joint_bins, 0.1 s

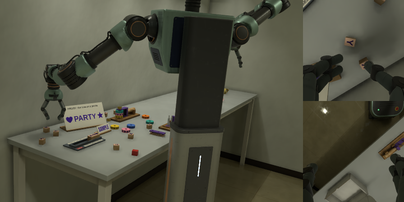R joints -16 126 104 122 -66 -78, 447 -461 1158, 0 0 -100, 0 100 0, 126, tips 0 -75 146, 12 74 147, -12 74 147. L joints 4 48 80 49 -88 -97, 425 538 853, 0 -1 -100, -1 100 -1, 38, tips 0 28 146, 12 -27 146, -12 -27 147. Torso joints 784. Base. Camera -1263 603 1346, 92 -32 -22, -31 -95 8

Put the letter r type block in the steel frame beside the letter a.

129 127 128 127 127 128 255 128 128 128 128 128 128 128 128 128 134 125 119 122 129 134 77 128 128 128 128 128 128 128 128 128 128 128 128 128
